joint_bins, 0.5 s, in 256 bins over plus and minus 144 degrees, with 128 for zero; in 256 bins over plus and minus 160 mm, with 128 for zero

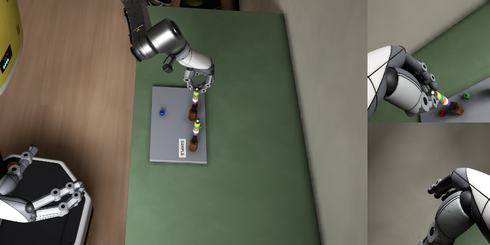R joints -8 37 66 130 -80 68 -107, 362 -418 558, 54 84 7, 84 -54 -4, 104, tips 9 -10 133, 25 112 135, 7 113 135, -11 113 131. L joints 41 42 -58 117 20 -90 81, 616 159 165, 0 -1 -100, -98 -18 0, 7, tips 16 -38 134, 26 -62 135, 7 -61 135, -11 -43 71. Torso joints 828. Base. Camera 585 -930 1444, 0 60 -80, 99 11 9

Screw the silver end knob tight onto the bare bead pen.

128 128 128 128 128 128 128 255 128 128 128 128 128 128 128 128 128 128 128 128 133 140 124 127 151 162 86 0 129 119 125 127 133 127 128 132 126 128 128 124 127 128 128 128
